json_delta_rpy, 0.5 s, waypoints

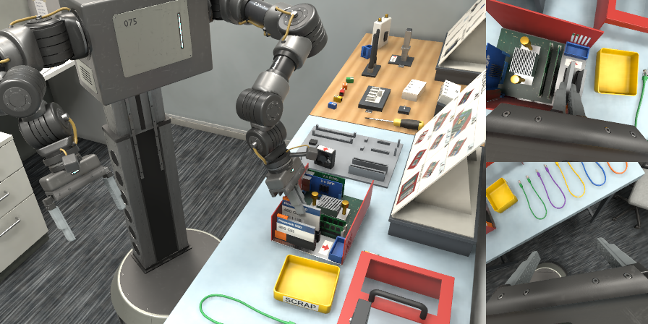R 480 -359 233, 46 9 -88, 20 -98 0, 110. L 616 93 103, 41 20 -89, 42 -91 0, 6. Base. Camera 1223 -523 857, -66 48 -58, 61 79 -3

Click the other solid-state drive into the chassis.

{"right": {"position": {"x": 0.1, "y": -0.1, "z": -0.1}}, "left": {"position": {"x": -0.6, "y": 0.5, "z": -10.7}, "grip": 0.00}}
